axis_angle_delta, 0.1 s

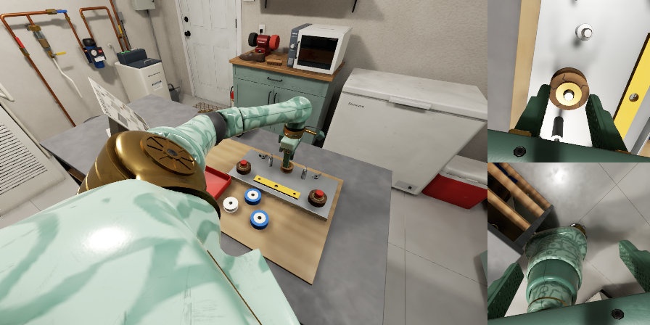R 374 -172 163, 0 0 -100, 0 -100 0, 110. L 482 499 77, 1 -1 -100, -84 -55 0, 42. Base. Head 64 42. Camera 85 75 575, 32 66 -68, 90 -44 0

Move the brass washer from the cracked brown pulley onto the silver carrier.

right position: 0.0 0.0 0.0
left position: -0.1 0.1 -0.9; rotation: 0.85 -0.53 -0.01 0.1
base: 0.0 0.0 0.0
